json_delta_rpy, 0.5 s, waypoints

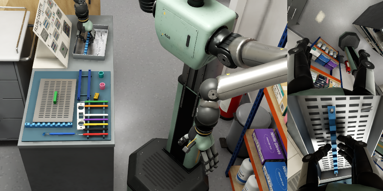R 107 -696 32, -9 7 -99, -73 67 12, 17, tips 0 -20 144, 23 15 147, 0 15 146, -23 14 146. L 421 397 351, 0 0 -100, 0 -100 0, 126, tips 0 76 145, 23 -74 147, 0 -74 147, -23 -74 147. Base. Camera 1143 795 1487, -50 -47 -73, -74 67 6

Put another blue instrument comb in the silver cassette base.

{"right": {"position": {"x": 38.3, "y": 31.3, "z": 38.1}, "rotation": {"roll": -0.3, "pitch": -0.7, "yaw": -6.8}, "grip": 0.14, "thumb": {"thumb_x": 0.0, "thumb_y": 1.0, "thumb_z": 0.0}, "index": {"index_x": 0.0, "index_y": 1.9, "index_z": -0.4}, "middle": {"middle_x": 0.0, "middle_y": 1.6, "middle_z": 0.0}, "ring": {"ring_x": 0.0, "ring_y": 1.7, "ring_z": 0.0}}, "left": {"position": {"x": 0.0, "y": 0.4, "z": -0.2}, "rotation": {"roll": -0.1, "pitch": -0.1, "yaw": 0.0}}, "base": {"forward": -0.1, "left": 0.0, "turn_left": 0.0}}
